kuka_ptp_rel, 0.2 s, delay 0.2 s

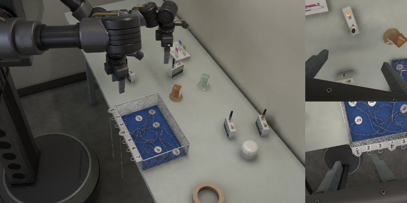R joints 101 15 -118 120 -63 -2 -9, 416 -124 999, 0 0 -100, 37 -93 0, 60. L joints 41 -10 -6 69 -11 -112 21, 628 124 946, 0 0 -100, 0 -100 0, 110. Torso joints 845. Base. Camera 435 -1095 1956, 8 67 -74, 100 -9 3

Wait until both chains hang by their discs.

L: PTP_REL {A1 -0.03, A2 0.00, A3 0.00, A4 0.07, A5 0.00, A6 -0.03, A7 0.00}
